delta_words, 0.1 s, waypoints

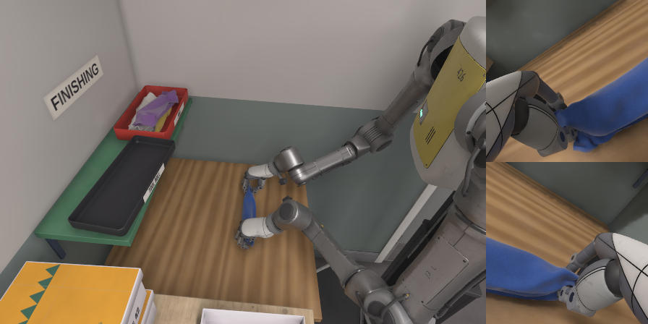R 69 844 766, -11 99 -4, -96 -10 25, 0, tips 19 50 131, 26 65 136, 6 56 132, -11 57 132. L 53 844 543, -8 99 7, 99 9 -6, 0, tips 18 -47 132, 24 -62 136, 6 -59 135, -11 -54 131. Base. Camera 885, 3 66 75, 100 -4 0

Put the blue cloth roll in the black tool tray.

R up 9 near 1 tipaway 0t501518491i497481493m500498500r500499500 L up 10 away 1 tipright 1t502479490i498516493m500507497r500500500 B501500500
